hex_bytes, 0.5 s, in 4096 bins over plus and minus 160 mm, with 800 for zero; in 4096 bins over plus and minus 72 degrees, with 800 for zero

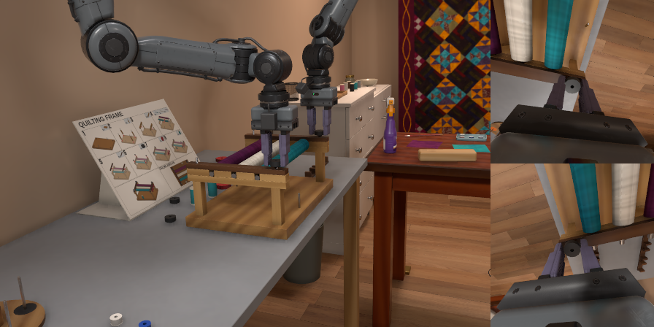R 198 281 1362, 0 100 0, -88 0 48, 33. L 54 280 1055, -1 100 0, 92 1 -39, 29. Base. Camera 1262, -2 26 97, 100 6 0

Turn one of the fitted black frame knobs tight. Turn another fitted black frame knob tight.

8008008007FF8006D79478008008008007FE6D588F800800800
